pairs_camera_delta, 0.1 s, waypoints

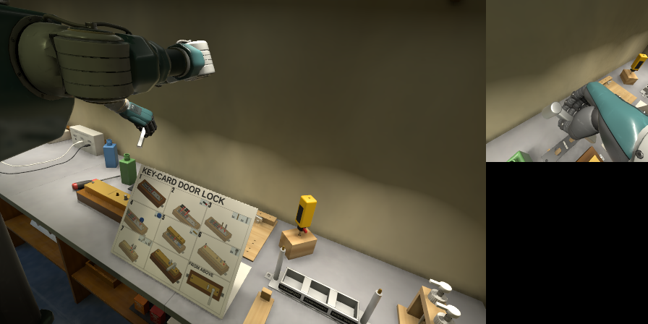R -389 -131 926, -21 53 82, 97 6 22, 12, tips 15 34 124, 20 61 125, 3 60 125, -12 59 121, -28 57 109. Base. Camera 637, 11 -90 -42

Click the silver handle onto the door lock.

position x=+0 y=+0 z=+0 rotation rx=-0.4 ry=-0.2 rz=-0.3 grip=-12 thumb thumb_x=-1 thumb_y=+28 thumb_z=-12 index index_x=+0 index_y=-17 index_z=-6 middle middle_x=+1 middle_y=-14 middle_z=-7 ring ring_x=+0 ring_y=-3 ring_z=-1 little little_x=+0 little_y=-1 little_z=+0 | base forward=+7 left=+23 turn_left=+0.8
